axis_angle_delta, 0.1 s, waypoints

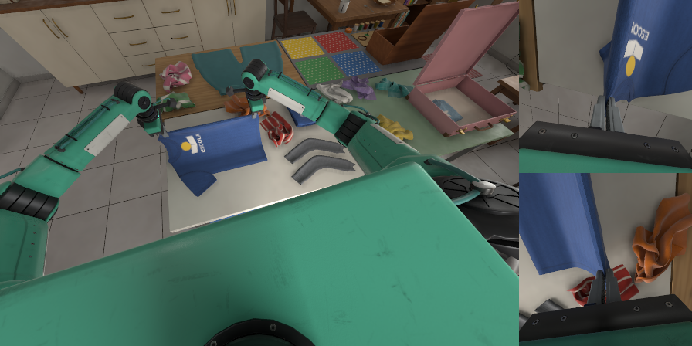R 687 -175 937, 18 0 -98, 98 -3 18, 4. L 696 207 937, 18 0 -98, -98 2 -18, 4. Base. Head -18 62. Camera 118 -20 1498, 44 -14 -88, -30 -95 0

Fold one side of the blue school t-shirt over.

right position: 0.1 0.0 2.5; rotation: 0.07 -1.00 0.01 3.1; gripper: 0.6
left position: 0.1 0.0 2.5; rotation: -0.08 -1.00 0.03 1.4; gripper: 0.0
base: 0.0 0.0 0.0
